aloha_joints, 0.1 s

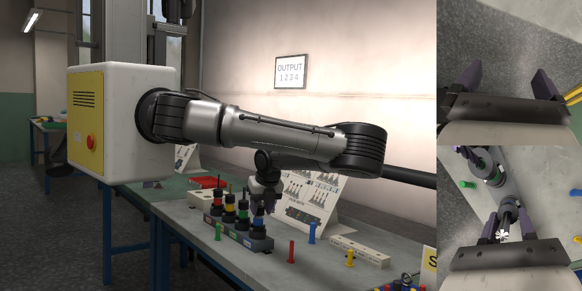R joints 81 54 -103 132 65 -58 18, 391 -150 129, 16 34 -93, 91 -42 1, 35. L joints -20 53 12 144 60 -110 38, 256 369 118, 0 0 -100, 0 -100 0, 94. Torso joints 350. Base. Camera -395 -918 458, 62 78 -13, 78 -62 4
[-0.343, 0.931, 0.203, 2.510, 1.039, -1.928, 0.663, 1.00, 1.407, 0.935, -1.792, 2.303, 1.132, -1.009, 0.314, 0.37, 0.350, 0.000, 0.000, 0.000]

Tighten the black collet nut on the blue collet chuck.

[-0.342, 0.931, 0.202, 2.511, 1.040, -1.928, 0.664, 1.00, 1.330, 0.901, -1.733, 2.371, 0.925, -1.171, 0.850, 0.24, 0.350, 0.000, 0.000, 0.000]
